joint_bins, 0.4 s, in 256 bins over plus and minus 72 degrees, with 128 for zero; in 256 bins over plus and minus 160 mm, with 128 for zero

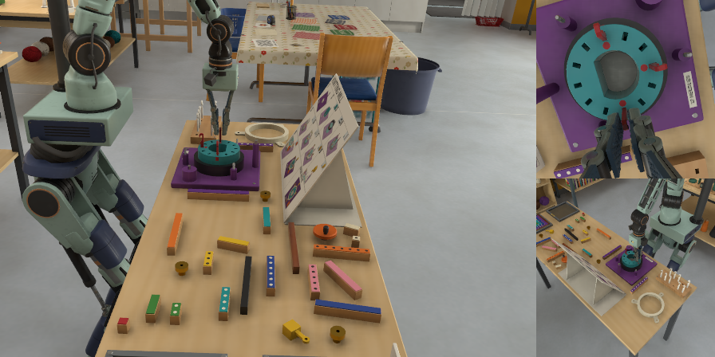R joints -27 17 -23 131 12 34 85, 379 41 115, 0 1 -100, -100 0 0, 10. Torso joints 356. Base. Camera 488 -1375 686, 2 89 -46, 100 0 4

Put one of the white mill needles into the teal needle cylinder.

127 125 127 127 126 131 130 18 128 128 128 128
